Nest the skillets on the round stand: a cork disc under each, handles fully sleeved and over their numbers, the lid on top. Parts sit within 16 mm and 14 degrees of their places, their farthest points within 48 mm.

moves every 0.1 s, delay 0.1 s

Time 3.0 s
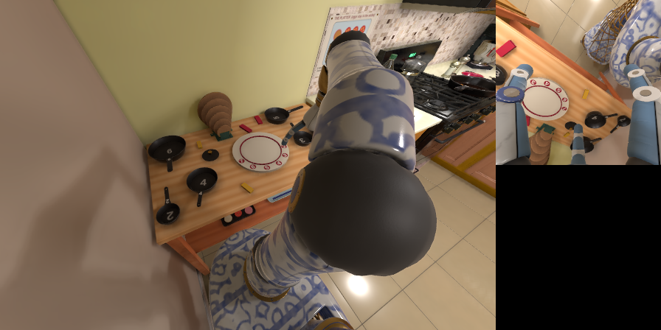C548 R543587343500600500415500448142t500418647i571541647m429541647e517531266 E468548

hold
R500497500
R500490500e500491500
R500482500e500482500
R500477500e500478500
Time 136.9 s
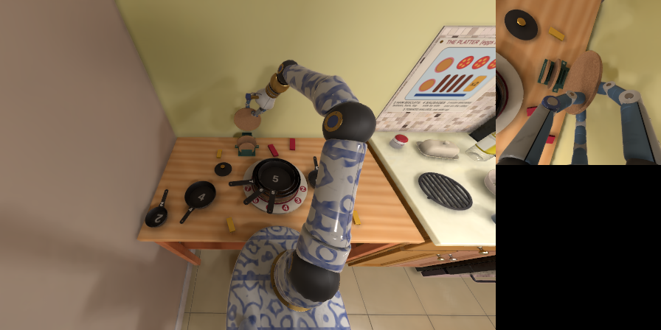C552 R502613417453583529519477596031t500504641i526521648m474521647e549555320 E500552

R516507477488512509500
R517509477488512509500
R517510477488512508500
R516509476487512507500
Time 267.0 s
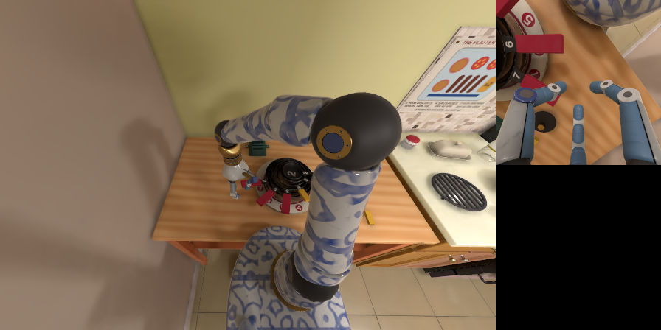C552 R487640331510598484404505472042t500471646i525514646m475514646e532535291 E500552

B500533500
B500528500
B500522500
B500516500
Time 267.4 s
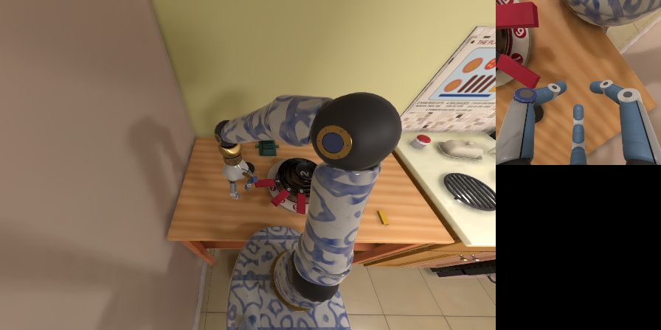C552 R487640331510598484404505472042t500471646i525514646m475514646e531535291 E500552

B500509500
hold
hold
R501503510501501500500t500498500i502501500m498501500
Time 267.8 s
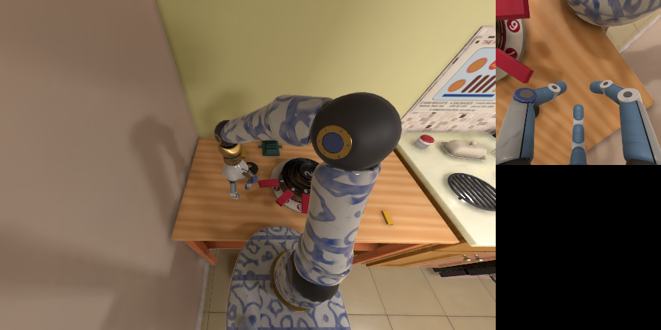C552 R487640331510598484404505472042t500471646i525514646m475514646e529535291 E500552

R500507522502503500500t500492500i507504500m493504500
R500512536502504501500t500489500i509505500m491505500
R501515546503505501500t500492500
R502516550504506501500
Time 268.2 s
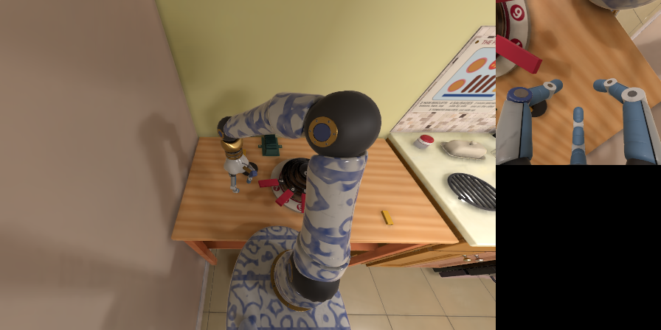C552 R487644342508599485403505477058t500462647i532518646m469518647e529538298 E500552

R501516550505506501500i502501500m498501500
R501517551505506502500
R501517551504506502500
R501516551504507501500
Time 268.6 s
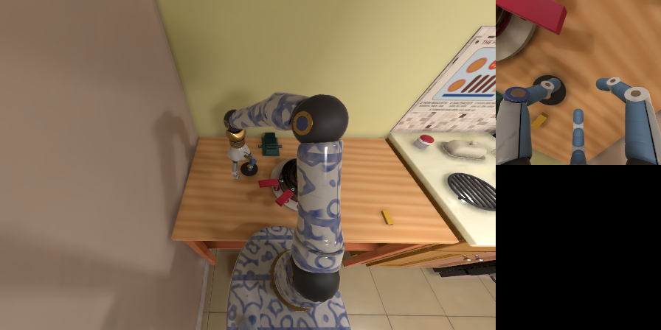C552 R488652365505599490401504486063t500460647i534520646m466520647e529548313 E500552

R501516551505507501500
R501517551505506502500
R501517551505506502500
R501516551504506502500
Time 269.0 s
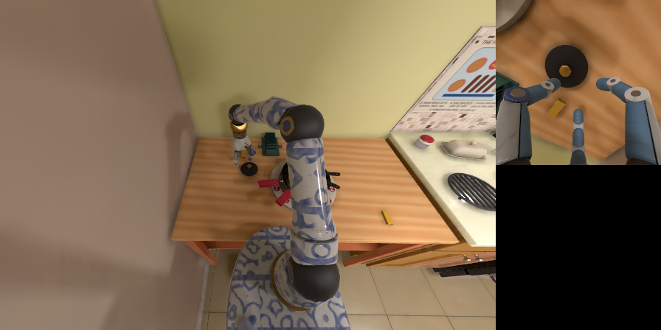C552 R488659387503600494400503496063t500460647i534520646m466520647e527560326 E500552

R501516549504506502500
R501514541504505502500
R501510530504504501500
R500504517
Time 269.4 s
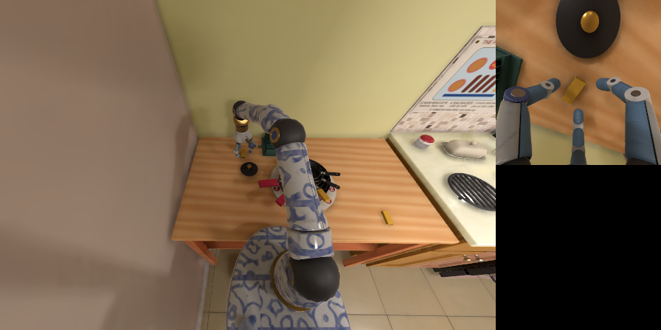C552 R489666406500600498400500504063t500460647i534520646m466520647e524577336 E500552

R499501507
hold
hold
hold
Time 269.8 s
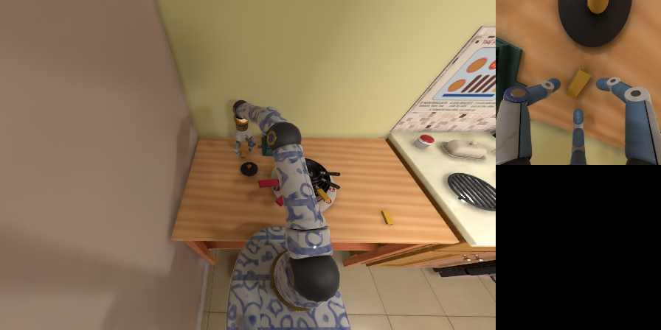C552 R488666409500600500400500505063t500460647i534520646m466520647e522581338 E500552

hold
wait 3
R498504500500501500500t500505500i495497500m505497500
R497510500t500511500i490495500m510494500
R497514499500501500500t500512500i490494500m510494500
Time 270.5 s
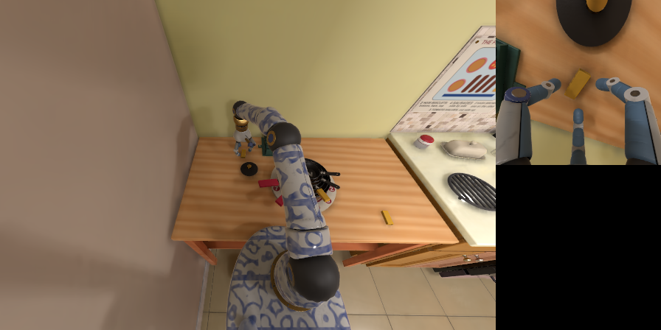C552 R488668409500600500400500506058t500463647i532518646m468519647e522581338 E500552

R498515499t500512500i490494500m510494500
R499512500t500512500i490494500m511494500
R500508500t500512500i490494500m511494500
R500505500t500499500i498499500m511494500
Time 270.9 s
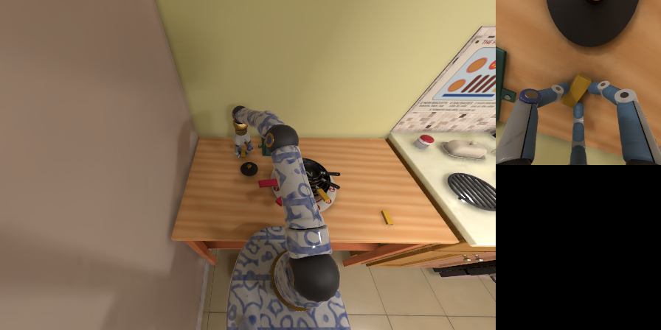C552 R487673409500600500400500507031t500477647i521512647m480512647e521584339 E500552

Rt500504497i496497497m504496497
Rt500511495i489492494m510492493
Rt500518492i483489490m515489489
Ri484489491m515489490
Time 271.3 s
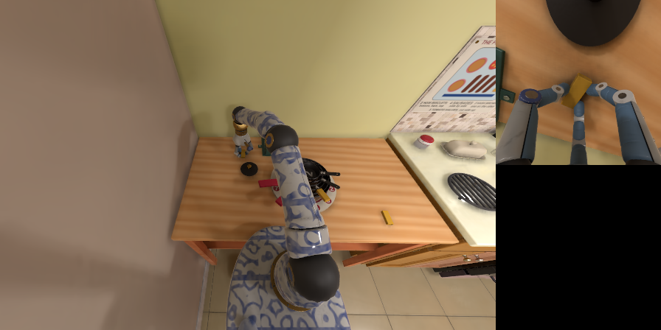C552 R487673409500600501400500507026t500477646i517511646m483511646e521584339 E500552

Ri487488492m514488491
Rm512488492
Ri489488493
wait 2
R499496499i489487493m511487492
R499488499
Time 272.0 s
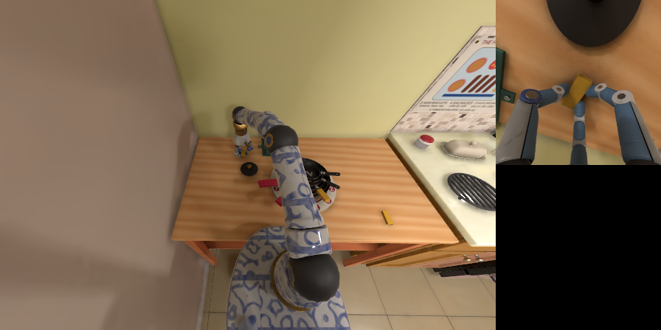C552 R487674409501600500400501507024t500478646i516511645m485511645e521585339 E500552

R500474500499499501500
R501461500499497500500i490487493m510486493
R501452500499495499500
R500447499498493499500
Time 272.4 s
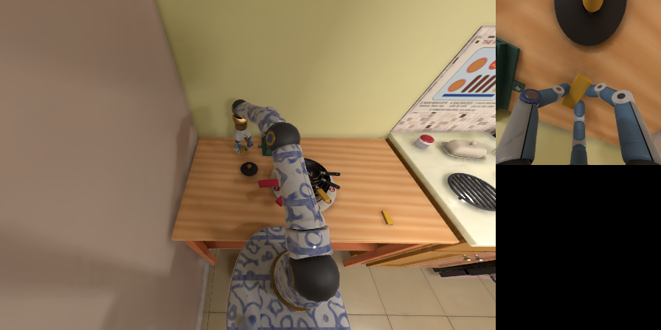C552 R487663409500600500400500504024t500477646i516510645m485511645e521581337 E500552

R503449497498493499500
R507454494498493499500
R514463489498493499500
R521472483498493498500i491487493m509486493
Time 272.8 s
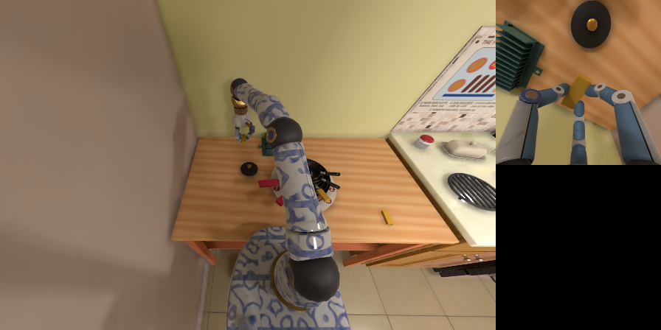C552 R489641408502600498400501494024t500477647i516510645m485510645e521575335 E500552

R530482477498493498500
R536490472498493499500
R540495469498493499500
R542498467498493499500t500518492i492487494m508486493e530471473
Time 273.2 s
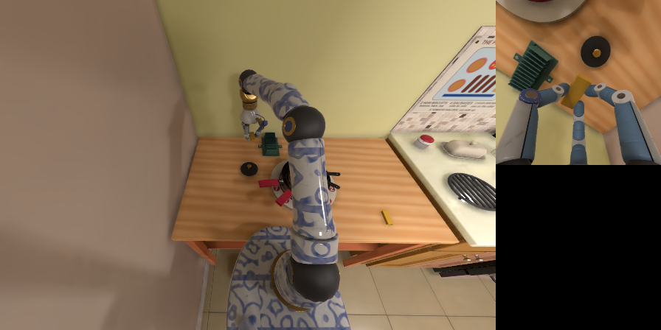C552 R501633398504600496401503483025t500477647i516510645m484510645e530560326 E500552

R543500466498493499500
R543500467498493499500
R543500467497493499500
R543500467497493499500
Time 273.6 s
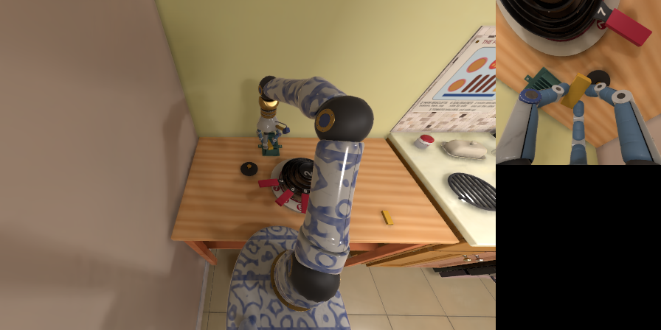C552 R519632384505600495404504473025t500476647i516510645m484510645e542548313 E500552

R543500466497493499500i493487495m507486494
R544500466497493499500
R544500467497493499500
R543500467497493499500
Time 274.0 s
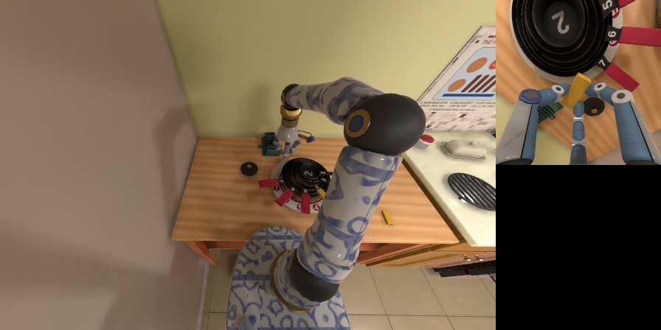C552 R538632369507599492407504462025t500476647i517510645m484510645e547540299 E500552

R543500466497493499500
R544500466498493499500
R543500467498493499500
R542499467497493499500
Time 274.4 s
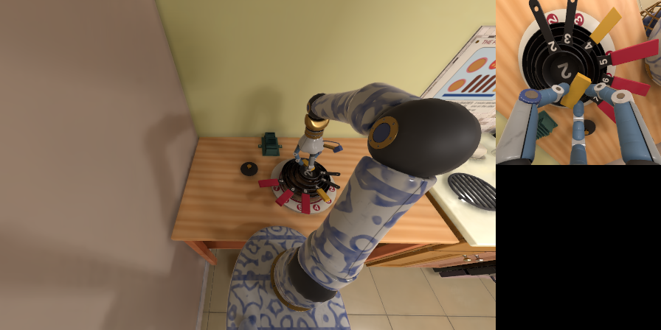C552 R558633354509599490412503453025t500476647i516510645m484510645e548535287 E500552

R543499467497493499500
R543500467497493499500
R543500467497493499500
R542501467497493499500
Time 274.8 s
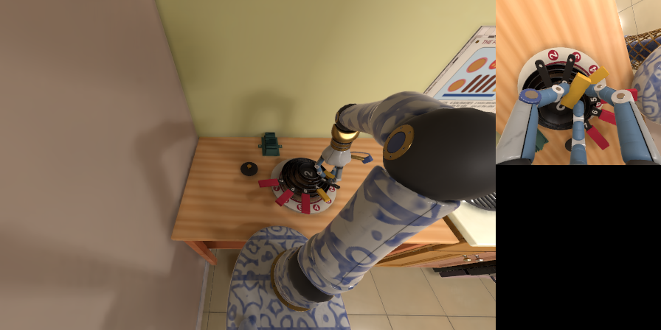C552 R577633339510599488418502443025t500476647i516510645m484510645e547532278 E500552

R539505470497493499500
R532512475497494499500
R519521486498495499500
R506524496499496499500
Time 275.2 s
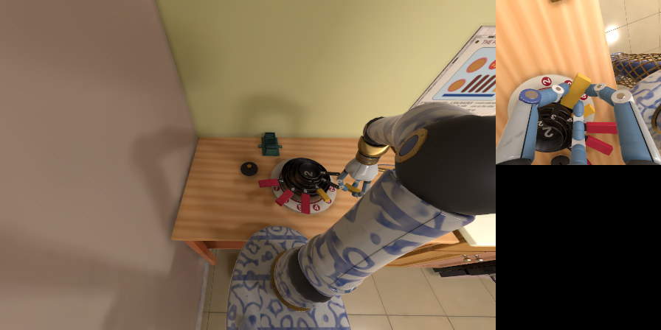C552 R593635326512598485424500435025t500476647i516510645m484510645e549532275 E500552

R500517500499497499500t500519491i493486494
hold
R500501500
hold
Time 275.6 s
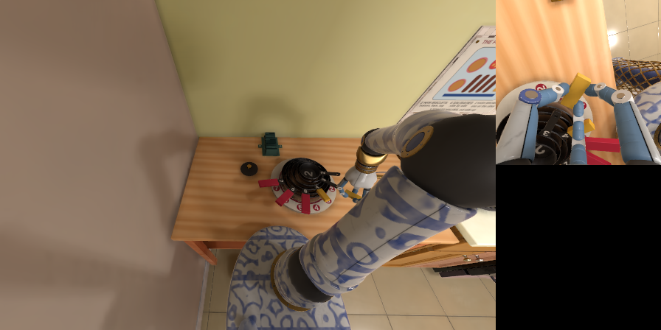C552 R595642325514598485427499432025t500476647i517509645m484510645e553533277 E500552

hold
hold
R498501503501500500500
R497501507502499499500
R495502510503498498500
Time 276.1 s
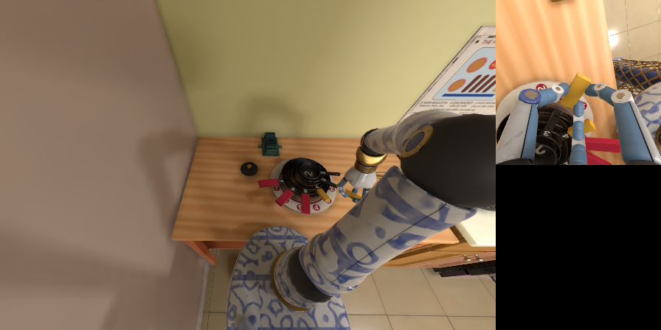C552 R595643326514598485427500432025t500476647i517509645m484510645e553533278 E500552

R493502511503498498500
R492502511
R493502509501499500500
R494502507
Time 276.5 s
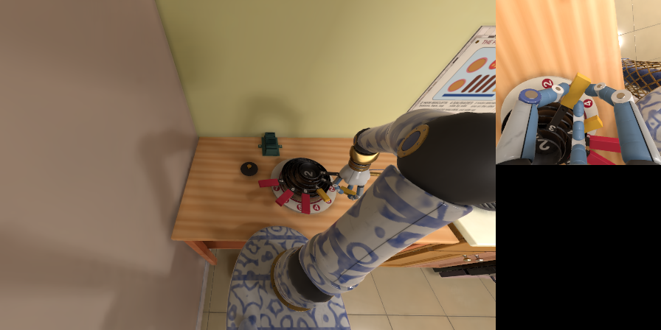C552 R592644330517598489428504431025t500476647i517509645m484510645e552533279 E500552

R495501505
R497500503t500520491i493487494m506486495
hold
hold
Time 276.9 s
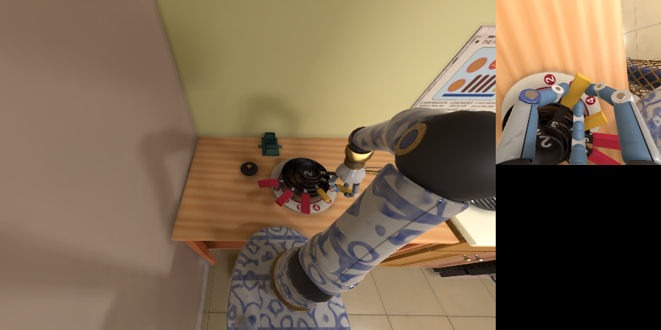C552 R590644332517598489429504430025t500476647i517509645m484510645e552534280 E500552

R497501503
R494502507
R490503511
R486503514
